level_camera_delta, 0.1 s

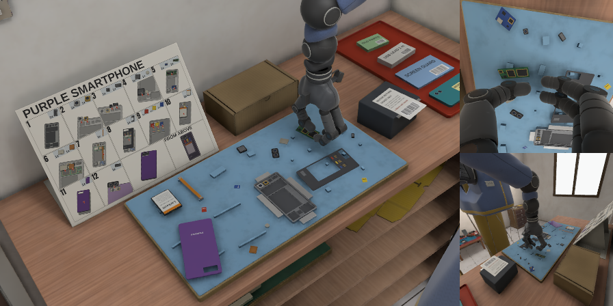R 146 980 1099, 0 100 -1, 63 -1 -78, 15, tips 0 -21 159, 15 17 160, -15 17 160. Camera 1034, -5 68 73, 100 8 0

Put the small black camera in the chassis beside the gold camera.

R526503538501500500496t500502499i500498500m500498500
